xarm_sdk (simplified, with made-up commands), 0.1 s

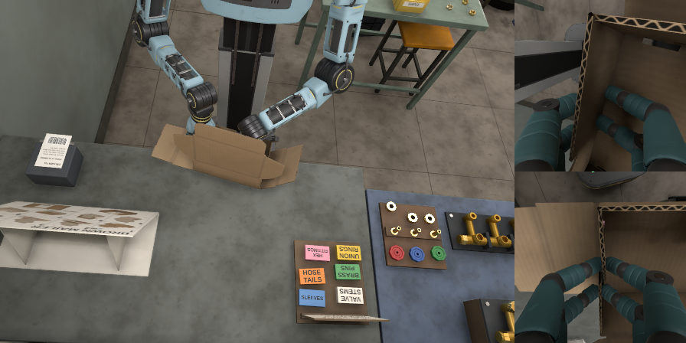R 348 -125 49, 12 -3 -99, 21 98 -1, 0, tips 18 -2 128, 19 11 128, -19 6 128, -19 -7 128. L 306 33 23, -37 0 -93, 93 0 -37, 0, tips 19 11 128, 19 -4 125, -19 -11 129, -19 2 124. Base. Camera 946 -26 1062, -45 8 -89, -5 99 12
right.set_servo_cartesian([347.9, -125.2, 48.5, -179.7, 7.3, 168.1])
right.set_gripper_position(0)
right.move_thumb(18.5, -2.4, 128.0)
right.move_index(18.6, 11.2, 127.9)
right.move_middle(-18.6, 6.5, 128.4)
right.move_ring(-18.6, -7.4, 128.0)
left.set_servo_cartesian([306.3, 32.6, 22.5, -158.5, -0.2, 90.1])
left.set_gripper_position(0)
left.move_thumb(18.7, 11.2, 128.5)
left.move_index(18.6, -3.9, 125.5)
left.move_middle(-18.6, -11.3, 129.1)
left.move_ring(-18.6, 1.5, 124.5)
base.move(0.0, 0.0, 0.0)

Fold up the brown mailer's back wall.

right.set_servo_cartesian([349.8, -125.6, 45.9, -179.7, 6.7, 168.6])
right.move_thumb(18.5, 11.4, 119.5)
right.move_index(18.6, -0.9, 122.9)
right.move_middle(-18.6, -4.0, 123.5)
right.move_ring(-18.6, 2.8, 123.6)
left.set_servo_cartesian([305.7, 32.2, 21.3, -158.8, -0.2, 90.3])
left.move_thumb(18.6, -4.6, 121.1)
left.move_index(18.6, 24.2, 99.6)
left.move_middle(-18.6, 13.4, 115.6)
left.move_ring(-18.6, -23.0, 104.1)
